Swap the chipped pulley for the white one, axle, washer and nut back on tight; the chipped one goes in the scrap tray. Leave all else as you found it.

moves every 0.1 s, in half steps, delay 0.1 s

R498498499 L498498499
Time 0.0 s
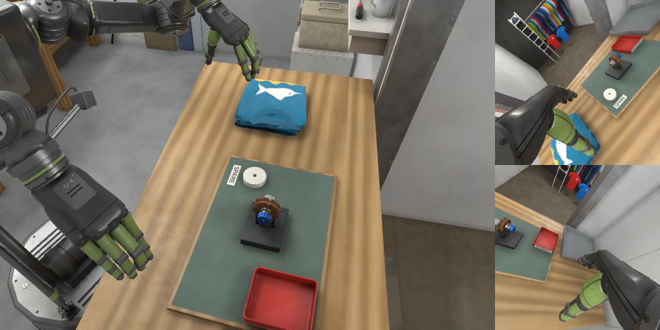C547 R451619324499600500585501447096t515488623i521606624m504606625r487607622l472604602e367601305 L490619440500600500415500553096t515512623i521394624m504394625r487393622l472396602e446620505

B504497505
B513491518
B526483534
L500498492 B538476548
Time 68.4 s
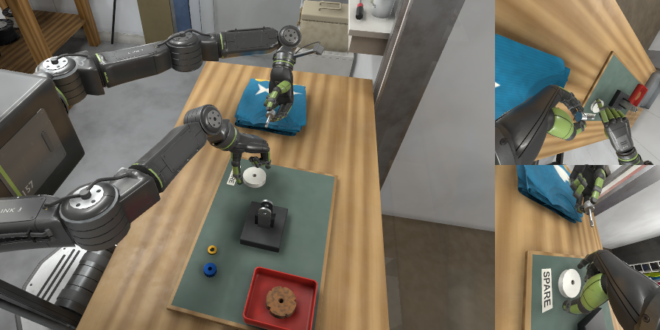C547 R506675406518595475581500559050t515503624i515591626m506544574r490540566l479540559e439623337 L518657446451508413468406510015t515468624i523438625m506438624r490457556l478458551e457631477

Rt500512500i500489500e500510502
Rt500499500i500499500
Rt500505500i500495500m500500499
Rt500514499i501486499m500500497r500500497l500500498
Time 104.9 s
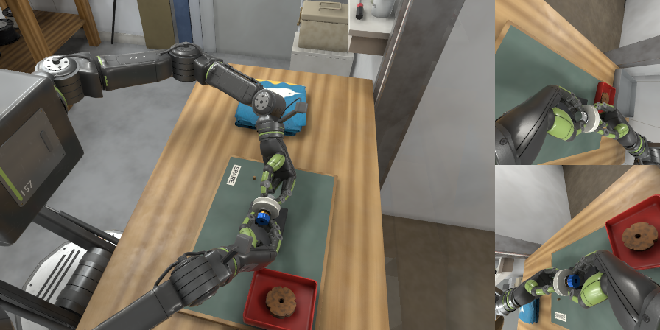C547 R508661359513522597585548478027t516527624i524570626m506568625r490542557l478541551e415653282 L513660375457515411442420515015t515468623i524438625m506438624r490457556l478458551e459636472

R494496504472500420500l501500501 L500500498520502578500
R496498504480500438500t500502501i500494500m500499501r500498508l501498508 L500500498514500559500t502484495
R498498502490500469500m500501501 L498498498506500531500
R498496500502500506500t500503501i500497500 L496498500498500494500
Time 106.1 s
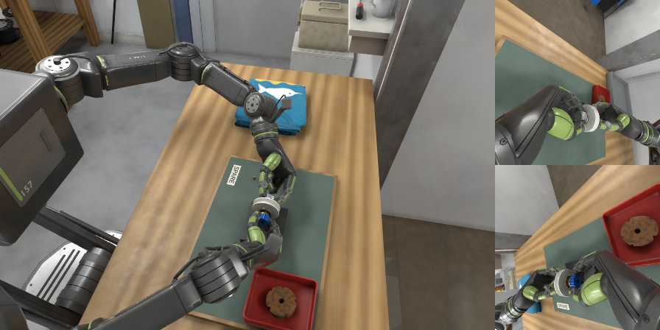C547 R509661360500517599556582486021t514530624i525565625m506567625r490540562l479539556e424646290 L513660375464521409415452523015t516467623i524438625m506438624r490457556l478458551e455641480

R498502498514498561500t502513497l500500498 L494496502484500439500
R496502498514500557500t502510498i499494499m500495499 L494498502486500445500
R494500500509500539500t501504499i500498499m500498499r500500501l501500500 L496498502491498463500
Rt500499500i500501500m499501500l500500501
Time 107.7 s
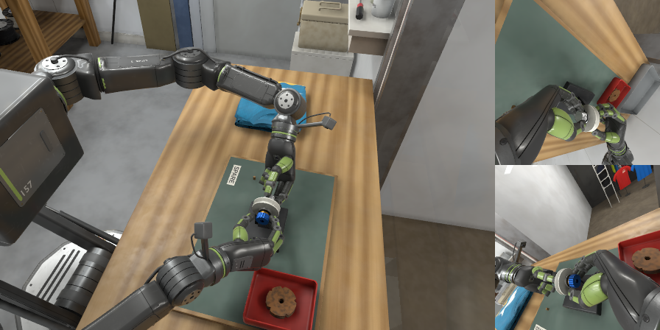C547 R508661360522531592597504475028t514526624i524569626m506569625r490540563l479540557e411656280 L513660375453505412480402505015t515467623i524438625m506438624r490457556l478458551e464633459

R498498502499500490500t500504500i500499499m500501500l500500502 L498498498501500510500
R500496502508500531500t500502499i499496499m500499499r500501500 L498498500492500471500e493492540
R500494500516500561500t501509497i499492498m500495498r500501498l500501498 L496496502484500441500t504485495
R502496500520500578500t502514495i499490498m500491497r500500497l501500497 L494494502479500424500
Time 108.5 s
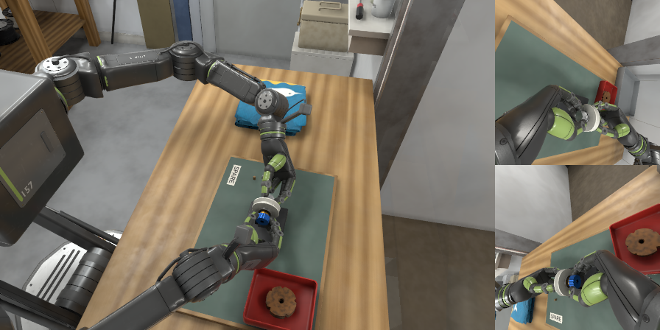C547 R509661360507524597577561480021t515530624i524565625m506566625r490540562l479540556e419648284 L513660375458517411432429518015t518468623i524437625m506438624r490457556l478458551e458636476

R498502500520498584500t502514496i498493498m500494497r500500497l500500498 L494496502480498420500
R498502500515498565500l500500498 L494496502483498437500
R498502498514500559500t502513497i499493498m500494498r500501497l500501498 L494496500484500443500
R496500498511500547500t501506499i500497499m500497499r500500499l500500499 L494496500489500455500
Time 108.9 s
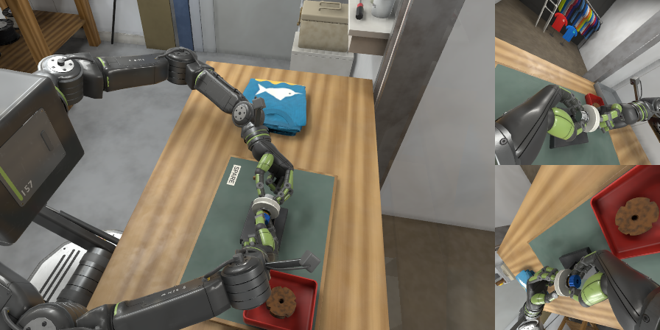C547 R509661360495507600523597495021t515530623i524565625m506566625r490540559l479540553e430641299 L513660375472524407404486525015t517467623i524437625m506438624r490457556l478458551e451647484

R494500500506500527500t500499500i499500500m500499500r500500501l500500501 L496496500494500475500
R496498500498500496500t500498500i500502500m500502500 L496496498500500504500
R496496498490500465500t500498500i500503500m500503500 L498496498508500533500
R494494498486500449500i500502500 L498496498513500547500e524430500
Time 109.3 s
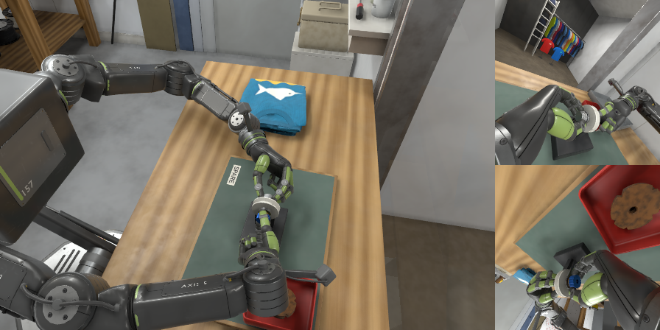C547 R509661360494500600501600500023t514528624i524566625m506566625r490540559l479540553e434638306 L513660375477524406404507526015t517468623i523438625m506438624r490457556l478458551e449655484

R494494498486500445500t500499500m500501500 L500496498514500553500
R496494500483500433500r500500501l500500501 L502498498517500565500
R494494500478500412500t500499500r500500502 L502498498522500582500
R492494499475500398500t500498500l501499502 L502500498525500596500
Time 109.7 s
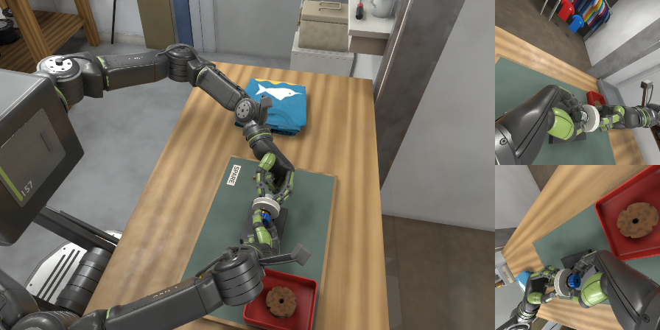C547 R509661360496513599539591490027t514527624i524569625m506569625r490540559l479540554e426643292 L513660375468523408408469524015t515468623i524438625m506438624r490457556l478458551e454641482

R490494499476502394500r500499503l501499504 L502500496527500600500e542460421
R490494501477500398500r500499503e450552466 L502502498525500596500
R492496503478500410500t501499501l500500503 L502502498522500584500
R494498504482502420500t501501501i500497500m500498500r499501503l500500502 L500502498519502574500
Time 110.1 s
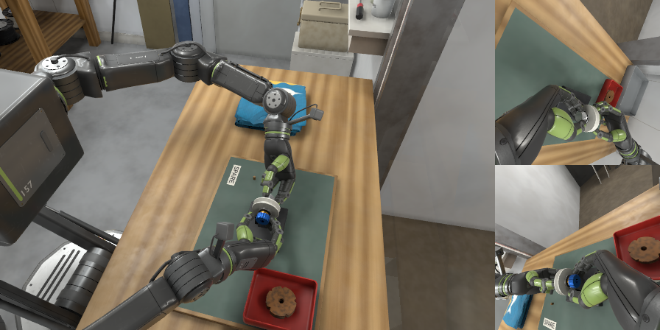C547 R509661360516530594593526476029t514525624i524569625m506569625r491539563l479539558e414652281 L513660375455510412461409510015t516468623i524438625m506438624r490457556l478458551e462632467

R494498502488500445500t501504500i500495500m500495500 L498500500512502553500
R496498502496500476500t500506500i500499500m500495500 L498498500506500525500
R500496502505500514500t500502499i500498499m500499499 L498496500497500486500
R500496502514500551500t500506498i499496498m500498498r500500499l500500499 L496496500486500449500e487494571
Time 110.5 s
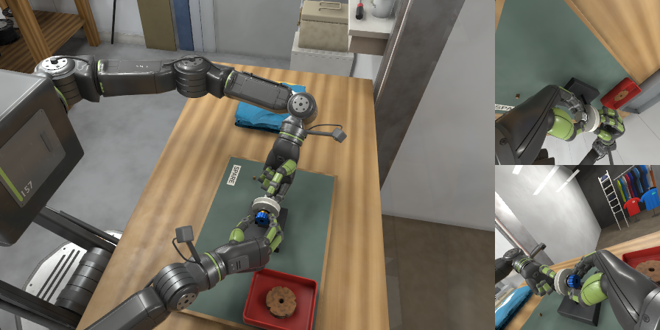C547 R509661360529530591596484475024t515528624i524568626m506566626r490540566l479539560e409660280 L513660375452501412500400499015t515468623i524438625m506438624r490457556l478458551e466632451

R502496500517500571500t501513496i499492498m500494497r500500497l500500497 L494494502481500430500
R504500500520500588500t502517495i499492498m500491497l501500497 L494494502478500418500
R506502498525500600500t502511497i499495499m500492498r500500497 L494494502475500404500
R504502498526498606500r500500497l501501497 L494494502475500398500
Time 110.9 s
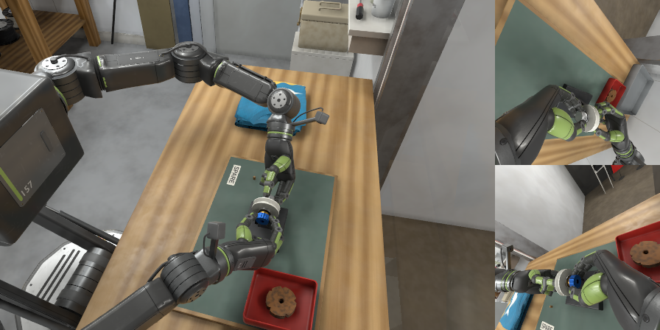C547 R509661360514528595590536476021t515530624i524565625m507567625r490540563l479539557e415649281 L513660375455512412453412512015t516468624i524438625m506438624r490457556l478458551e461633469

R502502500526498608500t502513496i499495499m499493497 L492496501475500398500
R500502500521498592500t502516496i499494499m499492497r500500497l500500498 L492496501478500412500e467552542
R498502500517498571500t502517494i499493498m499491496r500501497l500500498 L494496502481500428500e474550524
R498502500514500561500t502517495l500500498 L494498502484500439500
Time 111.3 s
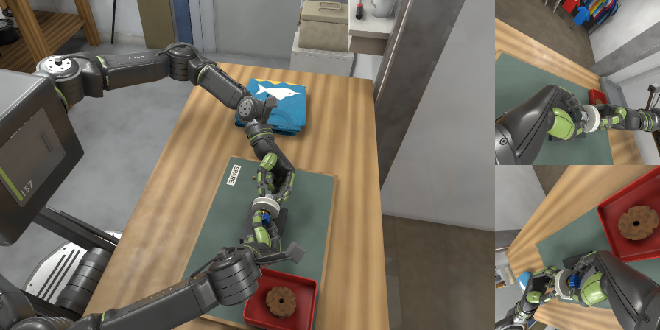C547 R509661360497512599539592491021t515530624i524565625m506566625r490540560l479540554e427642294 L513660375468524408408469524015t516468624i523438625m506438624r490457556l478458551e453642483

R496502500512500553500r500501498l500501498 L494498502488500449500
R496502500508500531500r500501498 L496498502492498471500
R496500500t502514495m500492497l500501499 L496498500
Rt503517495r500501499l500501499 Lt499485495i499509497
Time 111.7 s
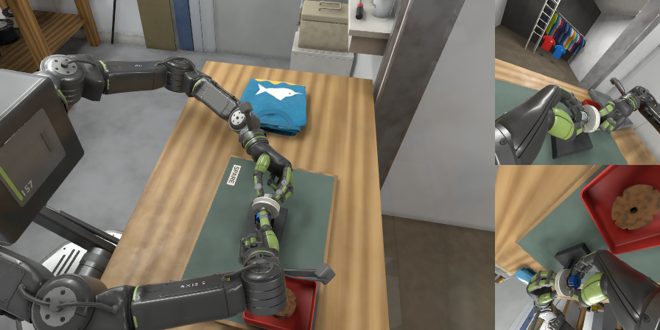C547 R510661360494500600503600500020t515531624i524565625m506566625r490541557l478541552e434638307 L513660376477525406403505525015t516468624i523438625m506438624r490457556l478458551e449653484

Rr500501499
Rt502512497i499495499m500494498 L498496500500500498500
R496500500500500502500t500503499i500498499m500498499 L498496500498500496500
R496500498498500498500t500499500i500501500m500501500r500499501l500499501 L496496500500500500500
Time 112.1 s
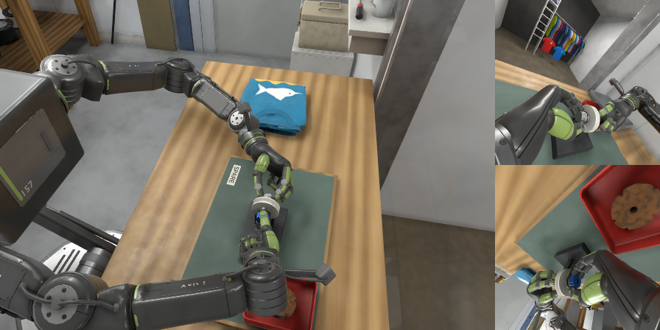C547 R509661360494500600502600500020t515531624i524565625m506566625r490542556l478542551e434638307 L512660376477524406403506525015t515468623i524438625m506438624r490457556l478458551e449654484

R496498500494500477500t500498500i500503500m500503500 L498496498505500520500
R496496500487500455500 L500496498511500543500
R494494498486500445500m500501500 L500498498514500551500
R494494498484500439500i500499500 L500498498516500557500t503485495i498508497
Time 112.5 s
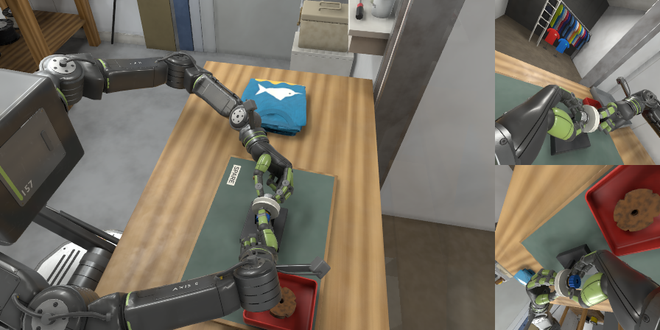C547 R509661360495506600519598495026t515527624i524568625m506569625r490541557l478541552e431639300 L513660375473524407404490525015t514468623i524439625m506438625r490457556l478458551e451648484

R494494500480500420500i500499500 L502498498519500576500
R494494500477500402500 L502500498523500592500e536448450
R492494499476500394500 L502500496527502600500
R490494501475502396500 L502500496525502598500
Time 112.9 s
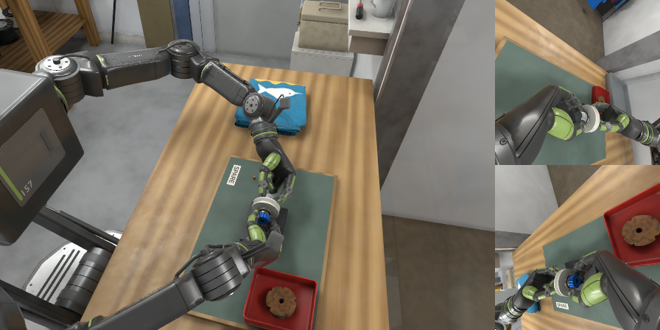C547 R509661360501521598563576483026t515527624i524568625m506569625r490541557l478541552e421645286 L513660375463520409419445521015t515468623i524439625m506438624r490457556l478458551e457636478

R490494501479502406500 L502500498524500590500
R492496501482500418500 L500500498520500578500
R494498504483500433500t500503500i499501500m500496500r500499509l501498508 L500500498515502563500
R496498504491500461500 L498498500508502535500
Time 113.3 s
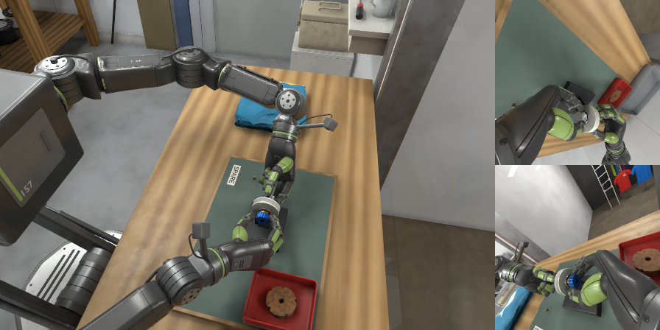C547 R509661360524531592597501475026t515528624i525568625m506569625r490541557l478541552e411654279 L513660375453505412483401504015t515468623i524439625m506438624r490457556l478458551e464632459

R498498502500500496500m500501500 L498498500500500502500
R500496502511500537500t500501500i500499500m500499500e514468497 L496496500491500463500
R502496500517500565500t501508498i499495499m500495498r500500498l500501498 L496494502483500437500
R504496498520500582500t501512497i499493499m500493498r500500497l501500497 L494494502480500422500e473506592
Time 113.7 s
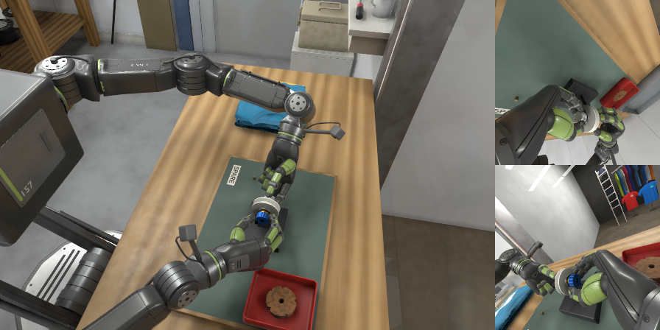C547 R509661360525530592597497475024t515530624i524569625m506568625r490540566l479539560e411656279 L513660375452504412487401503015t514468623i524439625m506438624r490457556l478458551e465632457

R506498498523500596500t501509497i499495499m500495498r500500497l501501497 L494494502476500410500
R504500498524500606500t502511497i500495499m500495498r500500497l501501497 L494494502475500400500
R504502498526498608500t503513496i499495499m500494498r500500497 L492494501473500396500
R502502498525498600500t503515495i499494498m500493497r500500497l500500498 L492496503475500404500e464550552
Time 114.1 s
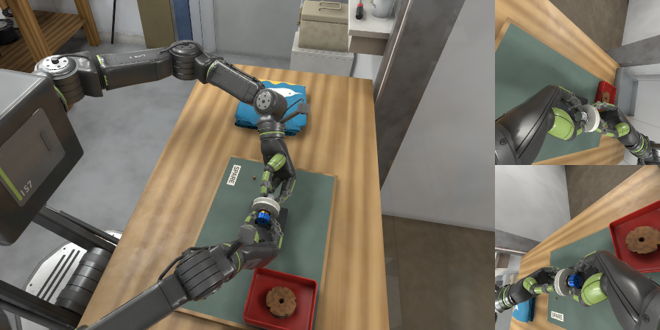C547 R509661360506523597574564480022t514530624i524567625m506566625r490540562l479540556e419644284 L513660375459518411430431518015t516468623i524438625m506438624r490457556l478458551e458636476

R500502500520500580500t503517495i499493498m500492497r500500497l500500498 L494496504480498422500
R500502498515500565500l500500498 L494496502485498437500
R500504498514500559500t502513497i499494499m499494498r500500498 L494496500486500443500
R498502498509500543500t501506498i499497499m500497499r500500499 L496498500489500457500
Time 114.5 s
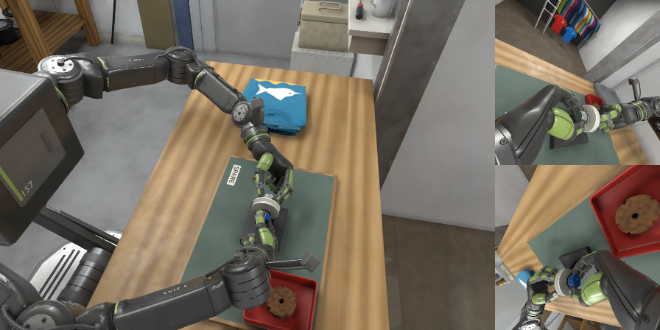C547 R509661360495506600521598495021t514531623i524567625m507566625r490540559l479540553e430639299 L512660375473525407404487525015t517468623i524438625m506438624r490457556l478458551e451647484

R496500498505500520500t501500500i500501500m500501500r500500501l500500501 L496498500493500479500
R496500500497500490500t501498500i500503500m500502500 L496496500501500508500
R496498500489500461500i500502500 L498496498509500537500
R494496498486500447500m500501500 L500496498512500551500
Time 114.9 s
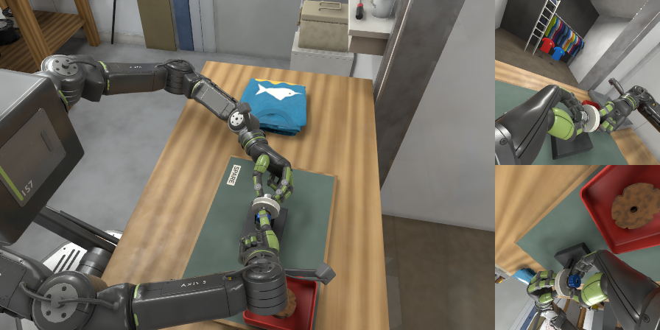C547 R509661360494501600505600499024t514529624i524568625m506568625r491540559l479540554e433637306 L512660375476524406403504525015t516468623i524438625m506438624r490457556l478458551e449653484

R494494498486500443500i500498500 L500496500514500555500e523438490
R494494500483500429500 L502498498517500567500
R494494500477500408500 L504498498522500586500
R492494499475500398500 L502500498525500596500
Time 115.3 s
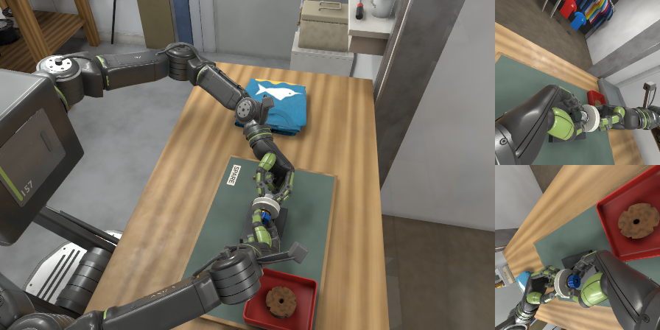C547 R509661360498516599550586487026t515528624i524568625m506568625r491540559l479540554e425641291 L513660375466522409412459523015t516468623i524438625m506438624r490457556l478458551e454640482

R492494501476500394500t499501499 L502500498527500600500e542460419
R492496503477502400500 L502500498525502594500
R492496503480500412500 L502500498522502582500
R492496503481500424500t501497501i500501500m500496500r500500507l500499506 L502500500519500572500
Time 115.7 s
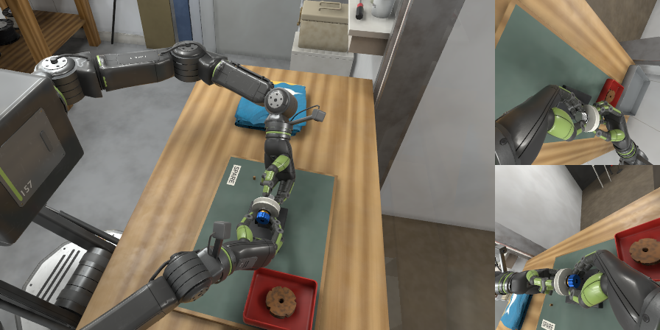C547 R509661360517530594594523475025t514528623i524568625m506569625r491540559l479540554e414649279 L513660375454509412464407509015t515468623i524438625m506438624r490457556l478458551e462632466

R494498502488500449500 L498500500511500547500
R496498502497500482500t501499501i500499500m500499500 L498498500
R500494502506500523500t501508498i499494499m500497498r499501499l500500499 L498496500494500477500
R502494500516502557500t501516496i499491498m500494497r500500497l501500497e522450498 L496496502486500445500
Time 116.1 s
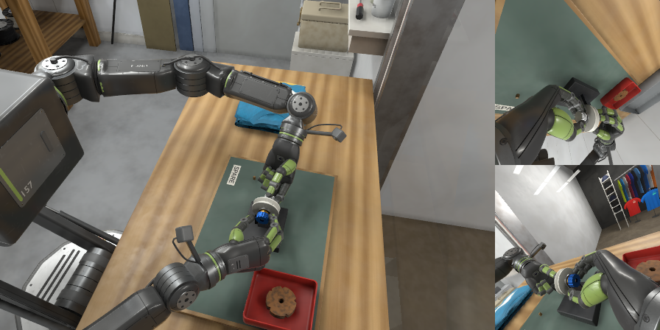C547 R509662360528531591596484476028t515526624i524570625m506567626r491540566l478539560e410657279 L513660375452501412499400500015t515468623i524438625m506438624r490457556l478458551e466632452

R502496500519502576500t501517495i499490498m500492497r500500497 L494494502481500428500
R504500498522500590500t502516495m500491497r500500497l501501497 L494494502478500414500
R506502498525498602500i499492498m499490497r500500497 L494494502475500402500
R504502498526498608500t502513497i499493499m499492498r500500497l501501498 L494494502473500396500e460538575
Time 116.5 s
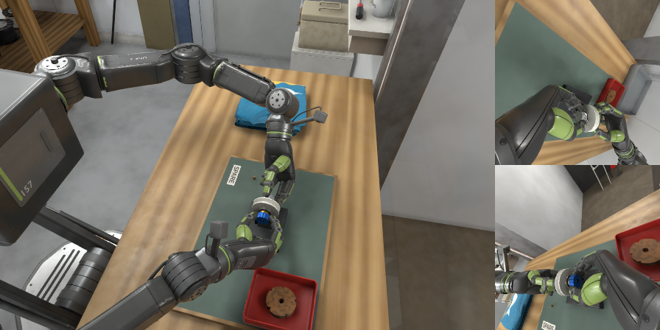C547 R509661360513528595589539476021t515531623i524566625m507566625r490540562l479539556e416646281 L513660375455513411450414513015t516468623i524438625m506438624r490457556l478458551e461634470

R502504500526498606500t503515496i499493498m499492497r500500497l500500498 L492496501475500398500
R500504500522498588500t503516495m500492497l500500498 L492496503478500414500
R498502500517500569500t503517495r500501497l500500498 L494496502483500433500
R498502500514500561500l500501498 L494496500484500443500
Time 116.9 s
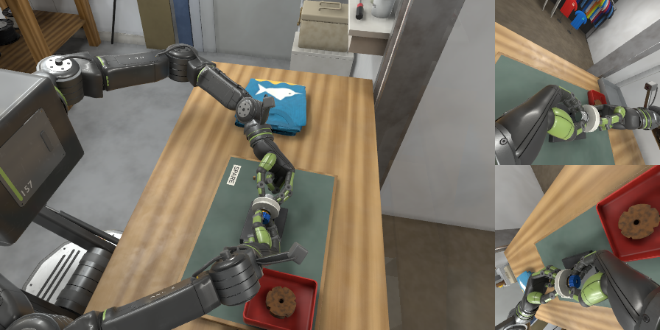C547 R509661360496511599537592491020t515530623i524565625m506565625r490540559l479540553e427640294 L513660375468524408407472525015t517468623i524438625m506438624r490457556l478458551e453644483

R498502500510498549500 L494498502487500453500
R496500502506500525500i498493498r499501499l500501499 L496498502494498475500t499485496
R494500500502500506500
hold
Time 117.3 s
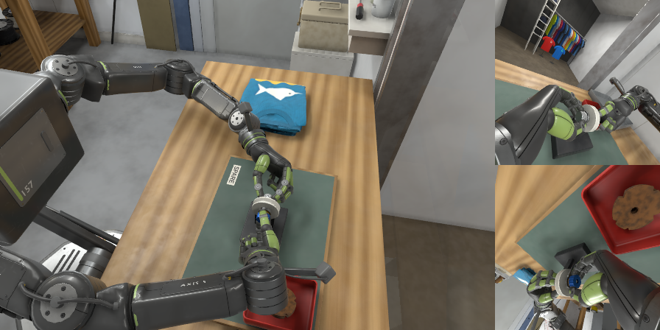C547 R510661360494500600503600500020t514531623i524565625m506566625r490541557l479541551e434637307 L512660375477524406403506525015t516468624i524438625m506438624r490457556l478458551e449655484

R496500500498500500500t503516495i499492498r500502499
hold
hold
R498498500500500502500t502510497i499495499m500495498 L498498500500500496500
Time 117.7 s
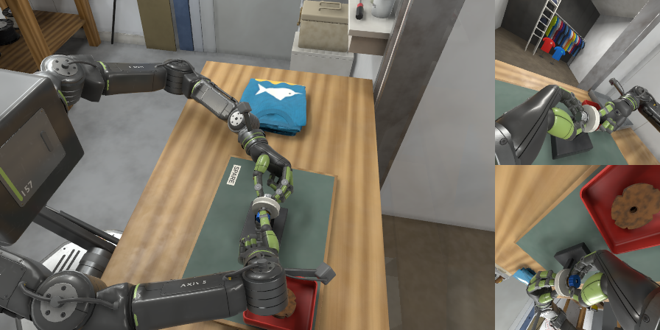C547 R509661360494500600503600500020t515530623i524565625m506565625r490543556l478541551e434637307 L512660375477524406403506525015t515468624i524438625m506438625r490457556l478458551e448655484

R498496500t500502500i500499500m500499500r500499500 L496498498500500498500
R498494500495500480500t500498500i500502500m500502500 L498496498505500518500
R498494500489500457500t500497500i500503500m500503500 L498496498509500539500e522440500
R494494500486500447500 L500496498512500549500
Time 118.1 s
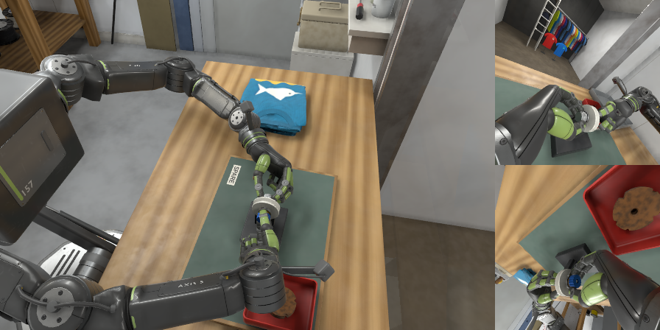C547 R510661360494504600512599497024t515529624i524567625m506567625r490542556l478541551e433637305 L512660375474524406403497525015t514468624i524439624m506438625r490457556l478458551e449653484

R494492500486500441500 L500498498514500555500t503484495i499507498m499510495
R496494500481500424500 L502498498519500572500
R494494500477502406500 L502498498524500590500e535442454
R492494499474502396500t500499500r500499502l500499501 L502500496527500598500
